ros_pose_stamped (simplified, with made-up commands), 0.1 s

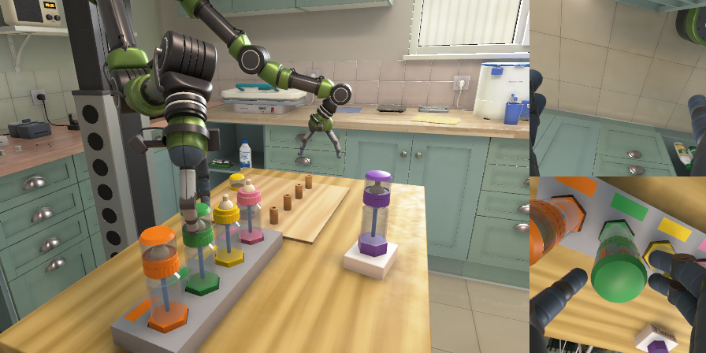R 507 -637 1028, 0 3 -100, -33 94 3, 55, tips 0 -37 145, 12 36 147, -12 35 146. L 601 220 896, 0 0 -100, -100 0 0, 126, tips 0 75 145, 12 -74 147, -12 -74 147. Base. Camera 748 -1087 1262, -26 91 -33, 96 26 -2
right_pose: {position: {x: 0.5070, y: -0.6367, z: 1.0285}, orientation: {x: -0.169, y: 0.986, z: 0.014, w: 0.000}}
right_gripper: {position: 0.0552}
right_thumb: {thumb_x: 0.0000, thumb_y: -0.0367, thumb_z: 0.1453}
right_index: {index_x: 0.0115, index_y: 0.0357, index_z: 0.1466}
right_middle: {middle_x: -0.0115, middle_y: 0.0354, middle_z: 0.1465}
left_pose: {position: {x: 0.6008, y: 0.2200, z: 0.8956}, orientation: {x: 0.707, y: -0.707, z: -0.002, w: 0.001}}
left_gripper: {position: 0.1261}
left_thumb: {thumb_x: 0.0000, thumb_y: 0.0752, thumb_z: 0.1454}
left_index: {index_x: 0.0115, index_y: -0.0741, index_z: 0.1465}
left_middle: {middle_x: -0.0115, middle_y: -0.0741, middle_z: 0.1465}
base: {forward: 0.0000, left: 0.0000, turn_left: 0.000}

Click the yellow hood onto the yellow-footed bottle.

right_pose: {position: {x: 0.5058, y: -0.6342, z: 1.0464}, orientation: {x: -0.171, y: 0.985, z: 0.014, w: 0.000}}
right_gripper: {position: 0.0560}
right_thumb: {thumb_x: 0.0000, thumb_y: -0.0373, thumb_z: 0.1451}
right_index: {index_x: 0.0115, index_y: 0.0364, index_z: 0.1466}
right_middle: {middle_x: -0.0115, middle_y: 0.0358, middle_z: 0.1465}
base: {forward: 0.0001, left: 0.0000, turn_left: 0.000}
